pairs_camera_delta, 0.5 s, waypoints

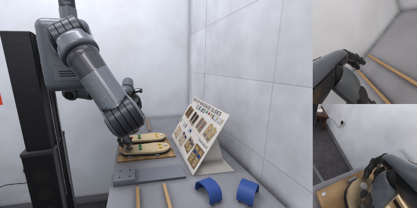R -167 241 936, 2 97 25, -61 -19 77, 11, tips 17 27 107, 26 65 109, 6 43 74, -13 40 66. L -143 37 1260, 2 97 23, -22 23 -95, 96, tips 16 13 122, 29 -106 123, 6 -107 125, -13 -40 67. Base. Camera 479, -3 -97 -23

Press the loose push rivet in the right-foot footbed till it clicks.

R: position x=+0 y=-12 z=-3 grip=+1 thumb thumb_x=+0 thumb_y=+0 thumb_z=+0 index index_x=+0 index_y=+0 index_z=+0 middle middle_x=+0 middle_y=+0 middle_z=+0 ring ring_x=+0 ring_y=+0 ring_z=+0 | L: position x=+0 y=+0 z=-1 thumb thumb_x=+0 thumb_y=+1 thumb_z=-1 index index_x=+1 index_y=-1 index_z=+0 middle middle_x=+0 middle_y=+0 middle_z=+0 ring ring_x=+0 ring_y=+0 ring_z=+0 | base forward=+0 left=+0 turn_left=+0.0
